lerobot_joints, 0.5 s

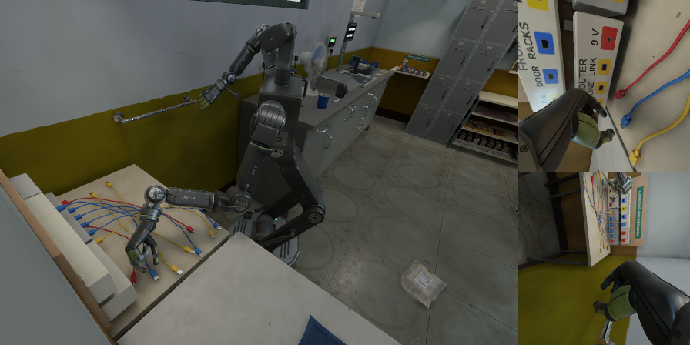R joints -25 134 3 131 -57 -9 109, 446 -218 247, 67 -7 -73, 9 100 -1, 13, tips 15 27 125, 15 67 125, 6 44 74, -10 40 66, -22 39 59. L joints 12 25 21 86 -32 -86 9, 351 632 57, -54 42 -73, -61 -79 -1, 13, tips 15 -27 125, 15 -67 125, 6 -43 75, -10 -41 65, -22 -39 59. Torso joints 426. Base. Camera 11 1014 763, 5 -80 -59, -99 -13 9
{"right_j1.pos": -25.4, "right_j2.pos": 134.2, "right_j3.pos": 3.0, "right_j4.pos": 131.3, "right_j5.pos": -56.6, "right_j6.pos": -9.4, "right_j7.pos": 108.9, "right_grip.pos": 14, "right_thumb_x.pos": 15.4, "right_thumb_y.pos": 27.1, "right_thumb_z.pos": 124.8, "right_index_x.pos": 15.3, "right_index_y.pos": 66.9, "right_index_z.pos": 125.4, "right_middle_x.pos": 6.4, "right_middle_y.pos": 43.6, "right_middle_z.pos": 74.0, "right_ring_x.pos": -10.2, "right_ring_y.pos": 40.1, "right_ring_z.pos": 65.8, "right_little_x.pos": -21.6, "right_little_y.pos": 39.4, "right_little_z.pos": 59.4, "left_j1.pos": 12.3, "left_j2.pos": 25.2, "left_j3.pos": 21.3, "left_j4.pos": 86.4, "left_j5.pos": -32.4, "left_j6.pos": -86.2, "left_j7.pos": 9.2, "left_grip.pos": 14, "left_thumb_x.pos": 15.0, "left_thumb_y.pos": -27.0, "left_thumb_z.pos": 124.6, "left_index_x.pos": 15.4, "left_index_y.pos": -66.5, "left_index_z.pos": 125.4, "left_middle_x.pos": 6.5, "left_middle_y.pos": -43.4, "left_middle_z.pos": 74.6, "left_ring_x.pos": -9.7, "left_ring_y.pos": -40.6, "left_ring_z.pos": 65.5, "left_little_x.pos": -21.6, "left_little_y.pos": -38.8, "left_little_z.pos": 59.4, "t1.pos": 426.4, "forward.pos": 0.0, "left.pos": 0.0, "turn_left.pos": 0.0}

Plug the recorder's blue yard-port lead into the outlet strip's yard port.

{"right_j1.pos": -25.4, "right_j2.pos": 134.2, "right_j3.pos": 3.1, "right_j4.pos": 131.3, "right_j5.pos": -56.6, "right_j6.pos": -9.4, "right_j7.pos": 108.9, "right_grip.pos": 13, "right_thumb_x.pos": 15.4, "right_thumb_y.pos": 27.5, "right_thumb_z.pos": 124.3, "right_index_x.pos": 15.1, "right_index_y.pos": 66.6, "right_index_z.pos": 125.1, "right_middle_x.pos": 6.3, "right_middle_y.pos": 43.4, "right_middle_z.pos": 73.8, "right_ring_x.pos": -10.3, "right_ring_y.pos": 40.1, "right_ring_z.pos": 65.6, "right_little_x.pos": -21.4, "right_little_y.pos": 39.4, "right_little_z.pos": 59.5, "left_j1.pos": 12.0, "left_j2.pos": 24.4, "left_j3.pos": 21.3, "left_j4.pos": 84.3, "left_j5.pos": -33.1, "left_j6.pos": -84.2, "left_j7.pos": 11.6, "left_grip.pos": 14, "left_thumb_x.pos": 15.4, "left_thumb_y.pos": -26.8, "left_thumb_z.pos": 124.8, "left_index_x.pos": 15.3, "left_index_y.pos": -66.5, "left_index_z.pos": 125.4, "left_middle_x.pos": 6.4, "left_middle_y.pos": -43.4, "left_middle_z.pos": 74.2, "left_ring_x.pos": -9.7, "left_ring_y.pos": -40.6, "left_ring_z.pos": 65.6, "left_little_x.pos": -20.5, "left_little_y.pos": -39.2, "left_little_z.pos": 59.2, "t1.pos": 426.4, "forward.pos": 0.1, "left.pos": 0.1, "turn_left.pos": 0.0}
